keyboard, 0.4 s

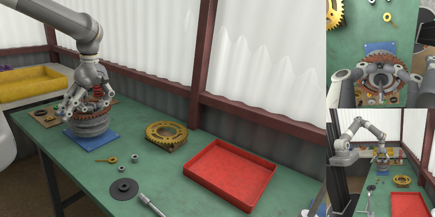R -238 361 717, 1 100 0, -75 0 -66, 13, tips 0 -19 158, 30 119 162, 0 17 160, -30 119 162. Base. Camera 1243, 2 44 90, 100 -5 0

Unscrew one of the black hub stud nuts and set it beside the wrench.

> w2 e45 index 0 2 -2 ring 0 2 -2
